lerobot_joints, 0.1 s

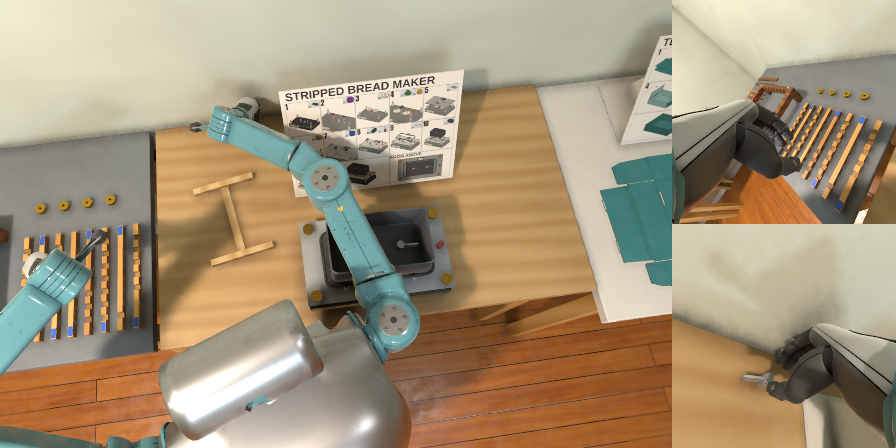R joints 100 14 -96 44 57 -78 83, 731 -240 55, 0 0 -100, 67 -74 0, 30, tips 15 24 124, 23 69 125, 6 69 125. L joints 143 44 -106 114 86 -102 105, 502 242 260, 0 0 -100, -74 -68 0, 26, tips 15 -26 124, 25 -67 125, 6 -67 125. Torso joints 213. Base. Camera 54 -100 1195, 27 -16 -95, -52 -85 0
{"right_j1.pos": 100.3, "right_j2.pos": 13.9, "right_j3.pos": -96.2, "right_j4.pos": 43.8, "right_j5.pos": 56.6, "right_j6.pos": -77.7, "right_j7.pos": 83.4, "right_grip.pos": 31, "right_thumb_x.pos": 15.1, "right_thumb_y.pos": 24.4, "right_thumb_z.pos": 124.0, "right_index_x.pos": 23.5, "right_index_y.pos": 69.3, "right_index_z.pos": 125.3, "right_middle_x.pos": 6.1, "right_middle_y.pos": 69.2, "right_middle_z.pos": 125.0, "left_j1.pos": 142.7, "left_j2.pos": 43.6, "left_j3.pos": -105.9, "left_j4.pos": 114.2, "left_j5.pos": 85.8, "left_j6.pos": -101.6, "left_j7.pos": 105.3, "left_grip.pos": 27, "left_thumb_x.pos": 14.7, "left_thumb_y.pos": -25.8, "left_thumb_z.pos": 124.2, "left_index_x.pos": 24.5, "left_index_y.pos": -66.6, "left_index_z.pos": 124.8, "left_middle_x.pos": 6.3, "left_middle_y.pos": -67.3, "left_middle_z.pos": 125.0, "t1.pos": 213.4, "forward.pos": 0.0, "left.pos": 0.0, "turn_left.pos": 0.0}

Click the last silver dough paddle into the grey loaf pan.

{"right_j1.pos": 98.1, "right_j2.pos": 13.5, "right_j3.pos": -96.2, "right_j4.pos": 42.8, "right_j5.pos": 55.4, "right_j6.pos": -75.9, "right_j7.pos": 84.7, "right_grip.pos": 32, "right_thumb_x.pos": 15.3, "right_thumb_y.pos": 24.2, "right_thumb_z.pos": 124.1, "right_index_x.pos": 23.5, "right_index_y.pos": 69.5, "right_index_z.pos": 125.9, "right_middle_x.pos": 6.1, "right_middle_y.pos": 69.4, "right_middle_z.pos": 125.1, "left_j1.pos": 142.7, "left_j2.pos": 43.7, "left_j3.pos": -105.9, "left_j4.pos": 114.2, "left_j5.pos": 85.8, "left_j6.pos": -101.6, "left_j7.pos": 105.3, "left_grip.pos": 27, "left_thumb_x.pos": 14.7, "left_thumb_y.pos": -25.8, "left_thumb_z.pos": 124.2, "left_index_x.pos": 24.5, "left_index_y.pos": -66.6, "left_index_z.pos": 124.8, "left_middle_x.pos": 6.2, "left_middle_y.pos": -67.1, "left_middle_z.pos": 124.9, "t1.pos": 213.3, "forward.pos": -0.1, "left.pos": 0.0, "turn_left.pos": 0.0}
